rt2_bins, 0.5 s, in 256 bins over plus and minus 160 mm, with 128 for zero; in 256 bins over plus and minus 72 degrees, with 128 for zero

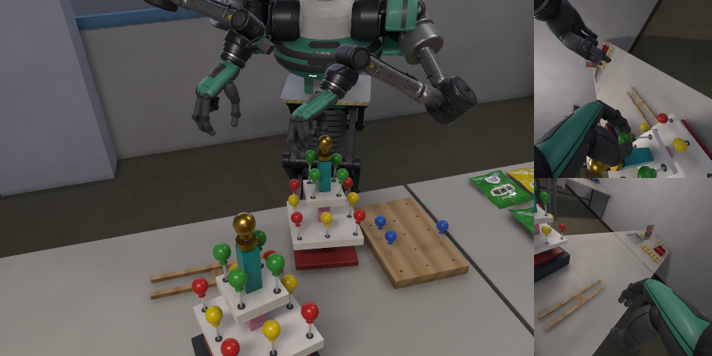R 507 -188 323, 6 6 -100, 70 -71 0, 45, tips 15 17 125, 23 77 125, 7 77 125, -10 41 66, -22 39 59. L 505 10 266, 32 12 -94, -36 93 0, 16, tips 15 -31 124, 24 -59 125, 6 -64 125, -10 -43 56, -22 -42 51. Base. Camera 1322 111 754, -80 -20 -56, -21 98 -6

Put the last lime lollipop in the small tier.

0 128 128 128 128 128 128 135 128 128 128 128 128 128 128 128 128 128 128 128 128 128 128 128 128 123 128 128 128 253 128 129 128 128 128 128 128 128 128 128 128 128 128 128 128 128 128 128
